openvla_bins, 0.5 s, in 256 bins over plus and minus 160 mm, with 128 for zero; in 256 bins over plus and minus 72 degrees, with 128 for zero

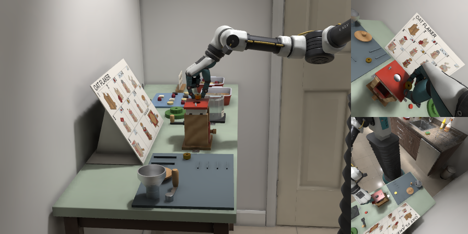R 79 -78 1606, 4 95 32, -99 8 -11, 8, tips 13 31 124, 16 64 125, 6 44 69, -10 41 61, -21 40 55. Base. Camera 609, -4 -95 -32

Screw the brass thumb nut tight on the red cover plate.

128 129 128 132 211 156 0 128 128 128 128 128 128 128 128 124 128 129 126 127 129 125 128 128 128
